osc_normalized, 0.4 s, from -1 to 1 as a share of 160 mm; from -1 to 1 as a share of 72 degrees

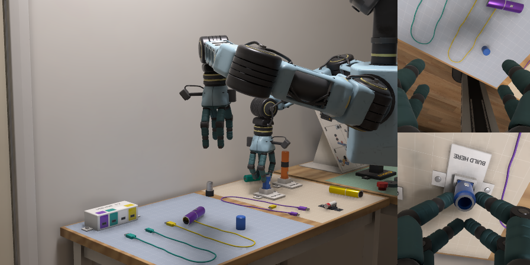R 424 -280 61, 0 2 -100, 17 98 2, 22, tips 19 -18 131, 19 20 131, -19 8 127, -19 -7 127. L 427 157 257, -6 -2 -100, 11 -99 1, 92, tips 19 54 131, 19 -55 131, -19 -55 131, -19 55 131. Base. Camera -51 1586 536, 34 -92 -17, -94 -35 1

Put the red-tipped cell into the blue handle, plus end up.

[-0.007, -0.069, 0.262, 0.003, 0.002, 0.000, 0.34, 0.000, -0.049, 0.001, 0.000, 0.029, 0.001, 0.000, 0.098, 0.022, 0.000, -0.098, 0.022, -0.338, -0.527, -0.252, -0.032, 0.107, 0.189, -0.05, 0.000, -0.095, 0.001, 0.000, 0.087, 0.001, 0.000, 0.087, 0.001, 0.000, -0.087, 0.001, 0.000, 0.000, 0.000]
